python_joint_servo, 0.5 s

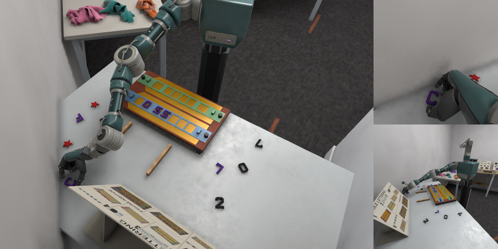R joints 71 27 -78 37 24 -68 140, 782 -401 -11, 61 -12 -79, -19 -98 0, 32, tips 15 14 124, 15 79 125, 6 43 74, -10 40 66, -21 39 59. Torso joints 705. Base. Camera 1121 36 886, -60 -8 -79, -21 98 6
arm.servo_j([1.240, 0.472, -1.360, 0.646, 0.423, -1.189, 2.441])
arm.gripper.move(0.032)
arm.move_thumb(0.015, 0.014, 0.124)
arm.move_index(0.015, 0.079, 0.125)
arm.move_middle(0.006, 0.043, 0.074)
arm.move_ring(-0.010, 0.040, 0.066)
arm.move_little(-0.021, 0.039, 0.059)
torso.move(0.705)
base.move(0.000, 0.000, 0.000)

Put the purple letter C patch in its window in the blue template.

arm.servo_j([1.225, 0.446, -1.358, 0.595, 0.413, -1.156, 2.448])
arm.move_thumb(0.015, 0.015, 0.124)
arm.move_index(0.015, 0.080, 0.125)
arm.move_middle(0.006, 0.044, 0.073)
arm.move_little(-0.021, 0.040, 0.059)
